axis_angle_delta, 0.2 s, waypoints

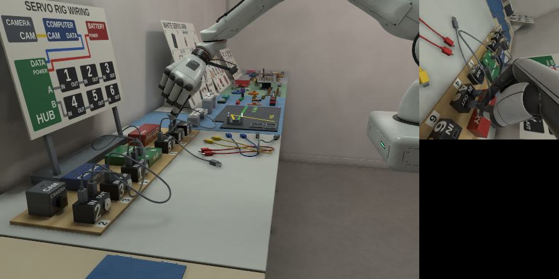R 773 -128 98, 49 4 -87, -1 100 4, 0, tips 29 56 177, 29 75 176, 8 53 98, -14 52 85, -30 52 79. Base. Camera 393 976 344, 22 -94 -28, -97 -23 1

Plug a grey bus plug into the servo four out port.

position: 0.3 -0.5 -0.1; thumb: 0.2 0.8 -0.2; index: 0.0 -0.8 -0.4; ring: 0.0 -0.1 0.1; little: 0.1 0.0 0.0
base: 0.0 0.0 0.0
